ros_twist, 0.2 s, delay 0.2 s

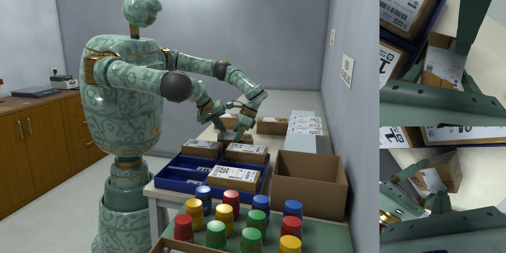R 435 62 96, 42 39 -82, -88 -6 -47, 0. L 487 57 52, -39 -10 -92, -25 97 0, 81. Base. Camera 713 -1088 475, -33 90 -30, 94 34 -2

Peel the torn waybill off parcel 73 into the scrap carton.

right_twist: {linear: {x: 0.008, y: -0.021, z: 0.002}, angular: {x: 0.66, y: 0.14, z: 0.03}}
right_gripper: {position: 0.000}
left_twist: {linear: {x: 0.000, y: 0.000, z: 0.000}, angular: {x: 0.00, y: 0.00, z: 0.00}}
left_gripper: {position: 0.076}
cmd_vel: {linear: {x: 0.000, y: 0.000}, angular: {z: 0.00}}
